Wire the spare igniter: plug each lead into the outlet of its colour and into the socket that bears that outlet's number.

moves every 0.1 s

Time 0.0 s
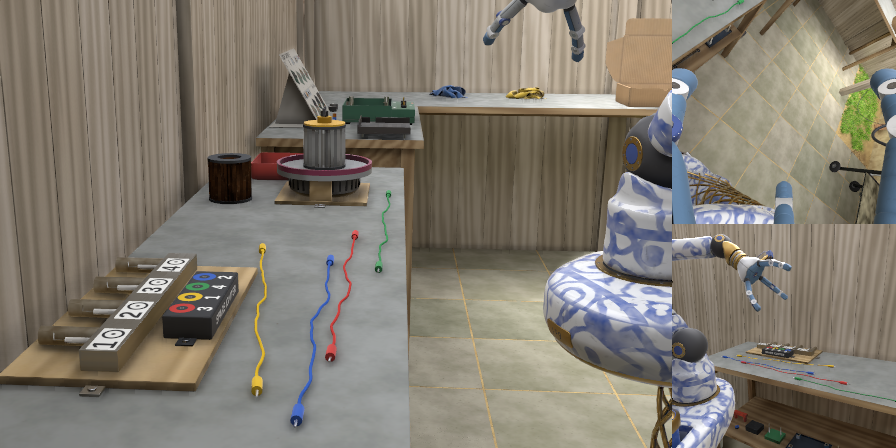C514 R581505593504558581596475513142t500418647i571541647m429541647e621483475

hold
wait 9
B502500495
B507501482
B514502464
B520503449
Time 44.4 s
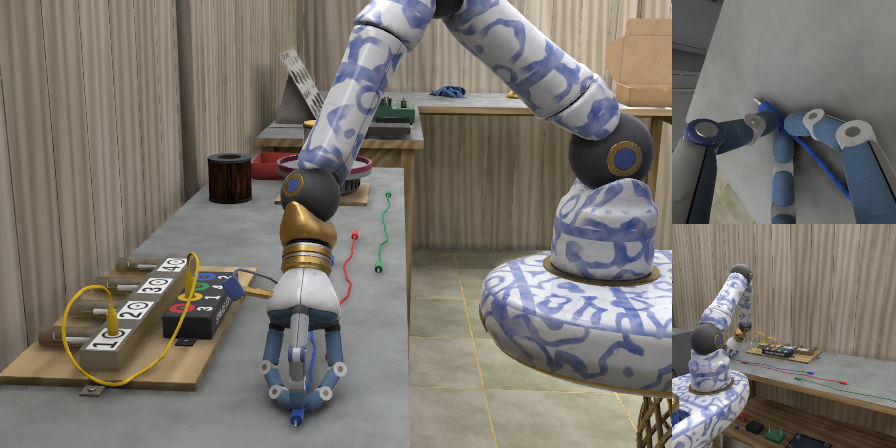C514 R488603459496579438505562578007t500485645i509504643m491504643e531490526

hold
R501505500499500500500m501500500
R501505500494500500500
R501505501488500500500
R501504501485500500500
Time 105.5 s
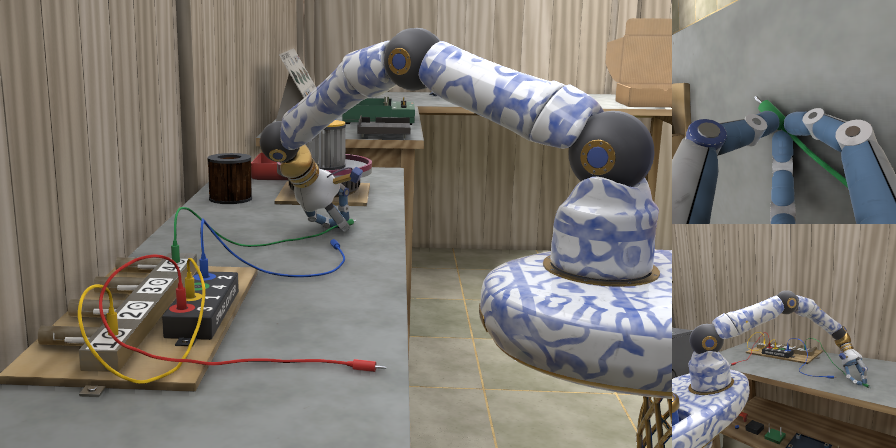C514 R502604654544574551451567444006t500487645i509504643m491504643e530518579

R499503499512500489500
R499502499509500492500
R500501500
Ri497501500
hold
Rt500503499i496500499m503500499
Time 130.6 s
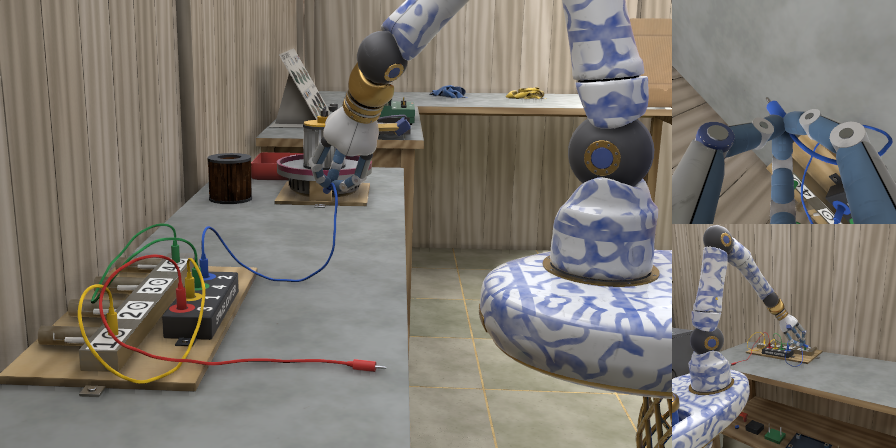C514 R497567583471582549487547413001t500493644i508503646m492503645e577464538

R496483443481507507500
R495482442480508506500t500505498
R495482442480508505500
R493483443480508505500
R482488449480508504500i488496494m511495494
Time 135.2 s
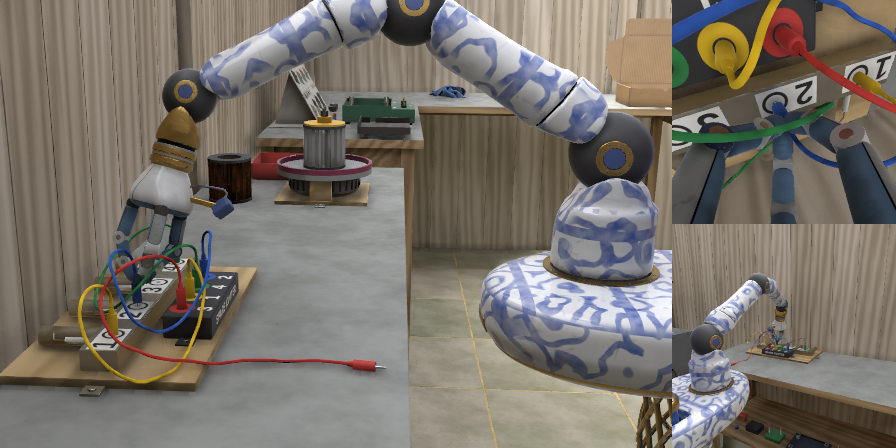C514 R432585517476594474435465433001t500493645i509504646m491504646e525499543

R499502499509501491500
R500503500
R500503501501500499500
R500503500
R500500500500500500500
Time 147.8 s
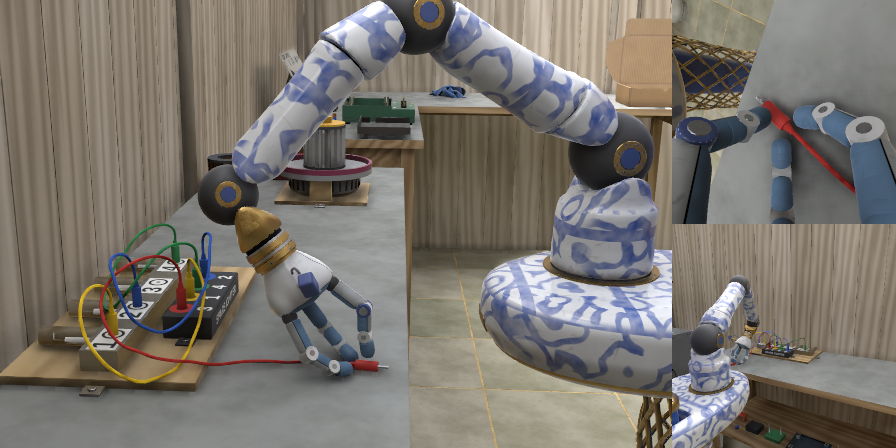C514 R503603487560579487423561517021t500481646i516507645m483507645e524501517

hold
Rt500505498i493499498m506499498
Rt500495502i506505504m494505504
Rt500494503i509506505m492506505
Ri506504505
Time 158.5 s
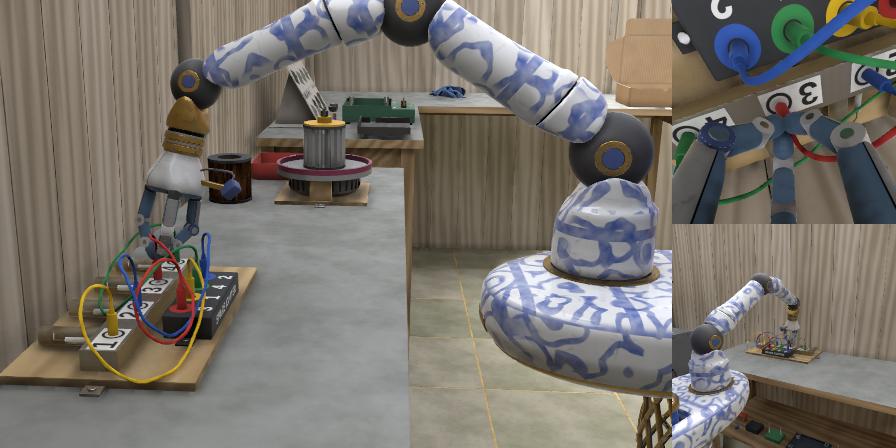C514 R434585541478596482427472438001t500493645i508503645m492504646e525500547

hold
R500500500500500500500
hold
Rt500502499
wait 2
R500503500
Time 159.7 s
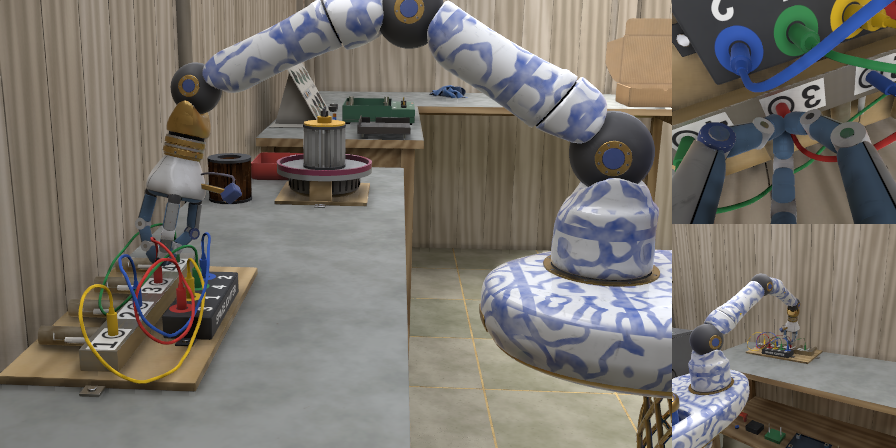C514 R434587542478596482427472438001t500493645i508503645m492504646e525500547

hold
R500508499
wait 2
R500506499t500501499i494498498m506497497
R500504499500500500500t500498501i498500500m502499499
R499502499t500493501i504504501m496503500
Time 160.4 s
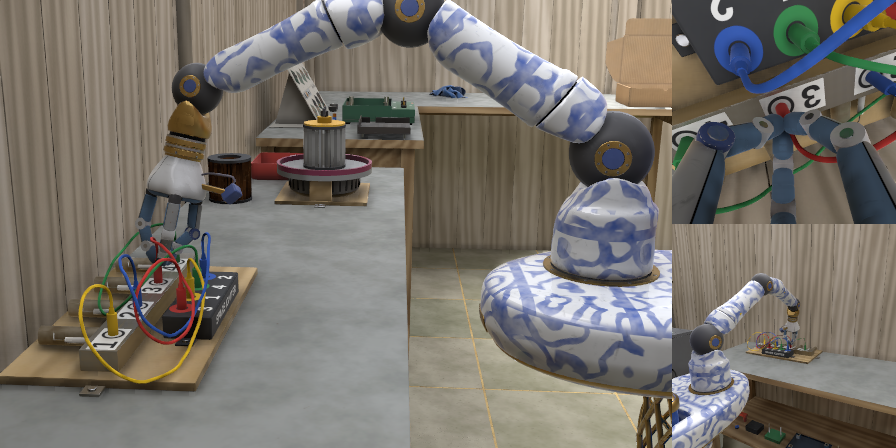C514 R434587542477596482427471438002t500491645i508503645m491504646e525500547

R499501499t500494502m497503501
R499499499t500491501i509507501m492506501
R501495501t500497501i504504501m496504501
R507489506t500495500i505503501m495503500
R514483512i502501500m498501500
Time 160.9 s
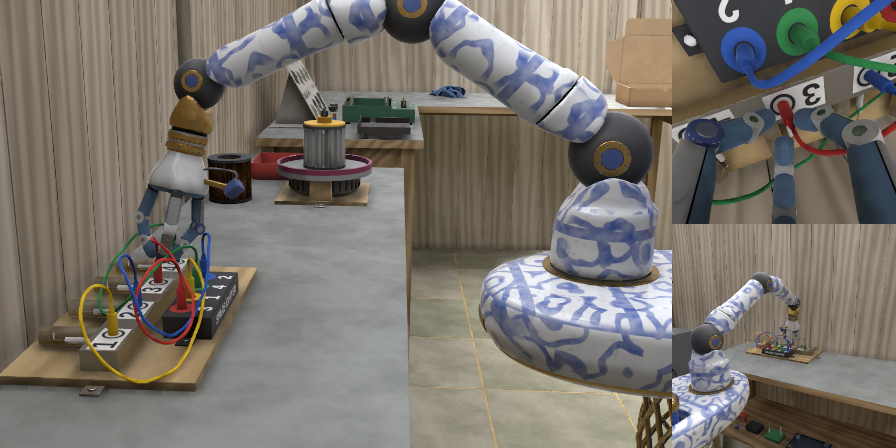C514 R436584543478596482427471438020t500482647i516509647m484509647e526499548

R523476519t500494500i505502500m496502500
R530470523t500498500i502501500m498501500
R536466520499500501500t500494500i506503500m494503500
R539464514498500502500t500498500i502501500m498501500
R541463510497500502500t500493500i506504500m494504500
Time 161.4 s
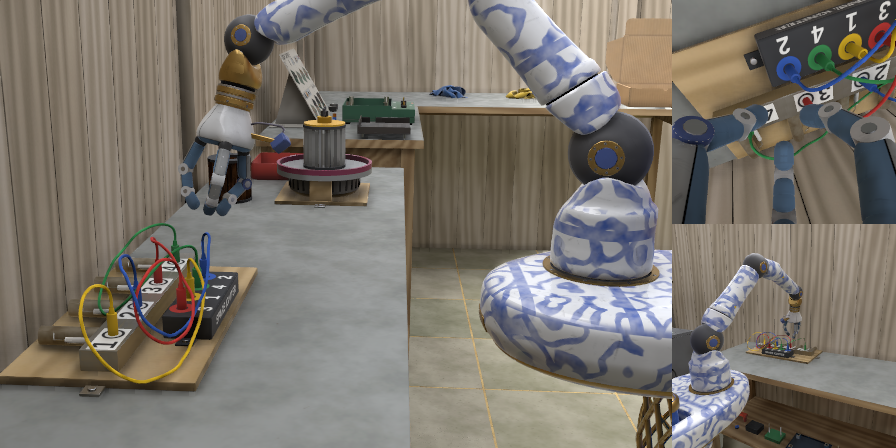C514 R451569552475595481428469438031t500476647i521512647m480512647e542482552

R541463509497499501500t500498500i502501500m498501500
R540464508497499501500t500493500i506504500m494504500
R538466508497500501500t500498500i502501500m498501500
R530473506497500501500t500493500i506504500m494504500
R521480504t500490500i509505500m490505500
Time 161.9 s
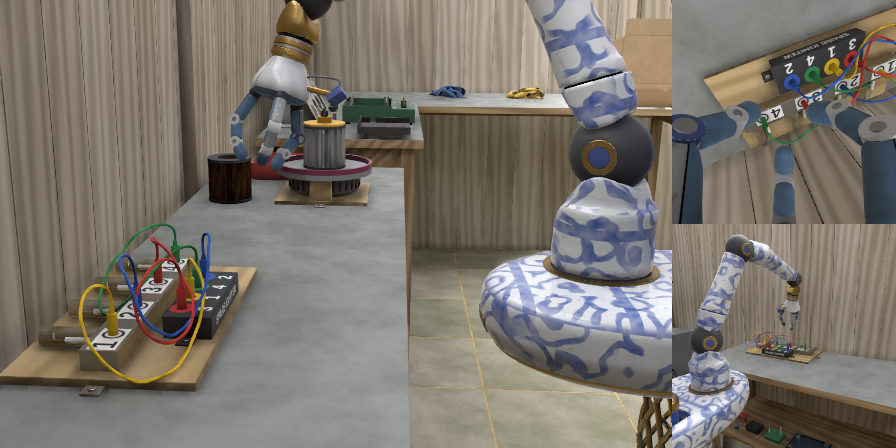C514 R472551556471593476429463440047t500468647i527516647m473516647e563470549

R510490502499499500500t500485500i513508500m486508500
Rt500483500i515509500m484509500
R500500500t500482500i516509500m484509500
R500500500t500482500i517509500m484509500
Rt500486500i513507500m487507500
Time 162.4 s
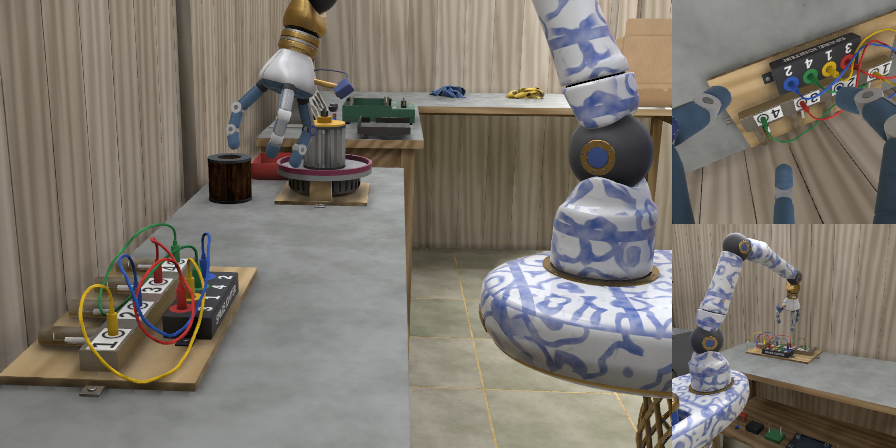C514 R473549556471593476430463440099t500442647i549528647m451528647e566468548

hold
hold
hold
hold
hold
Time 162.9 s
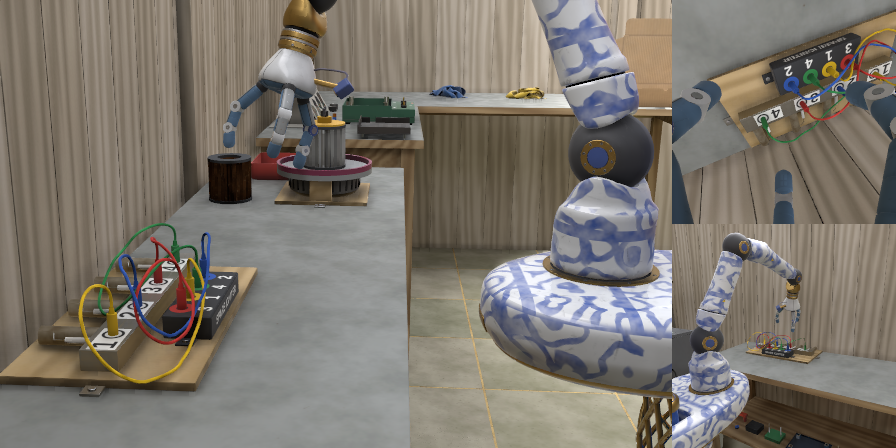C514 R473549556472593476430463440110t500436647i554531647m445531647e566468548

hold
hold
hold
hold
hold
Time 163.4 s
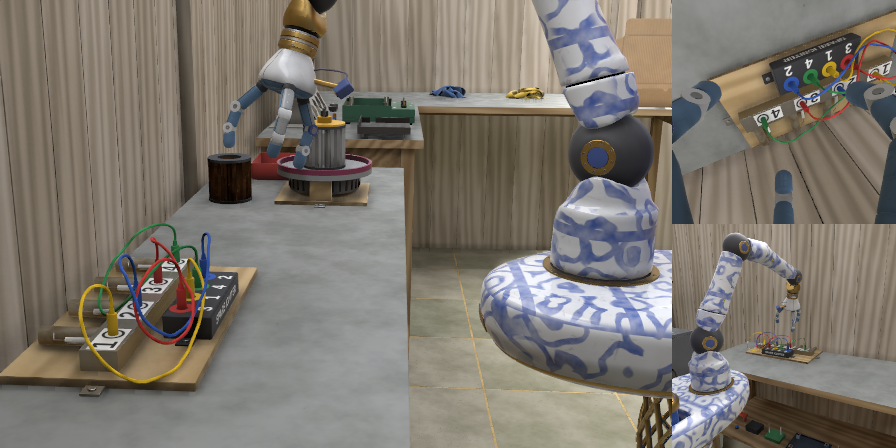C514 R473549556472593476430463440111t500436647i554531647m445531647e565468548

done
